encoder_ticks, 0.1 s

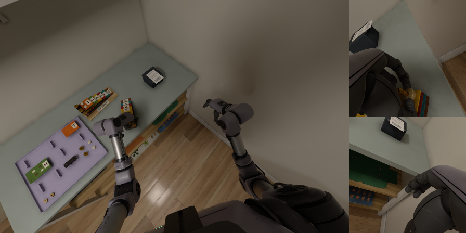R joints -7 17 133 18 -87 5, 410 -300 146, 0 0 -100, 99 15 0, 88, tips 15 -4 125, 25 98 125, 5 99 125, -11 40 66, -27 37 59. L joints 14 -1 94 27 -84 -48, 520 180 38, 0 0 -100, -64 77 0, 7, tips 16 -31 108, 22 -60 109, 5 -44 65, -12 -42 57, -28 -39 52. Torso joints 557. Base. Head -17 69. Camera 213 -16 784, 35 -11 -93, -29 -96 0
1967,2247,3563,2249,1056,2101,88,15,-4,125,25,98,125,5,99,125,-11,40,66,-27,37,59,2209,2033,3118,2350,1096,1507,7,16,-31,108,22,-60,109,5,-44,65,-12,-42,57,-28,-39,52,557,0,0,2048,1853,2831

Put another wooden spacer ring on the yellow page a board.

1967,2247,3563,2249,1056,2101,88,15,-4,125,26,98,125,5,99,125,-11,40,66,-27,37,59,2207,2033,3110,2350,1106,1502,0,17,-35,106,22,-57,107,5,-44,65,-11,-41,58,-27,-39,53,557,0,0,2048,1855,2831
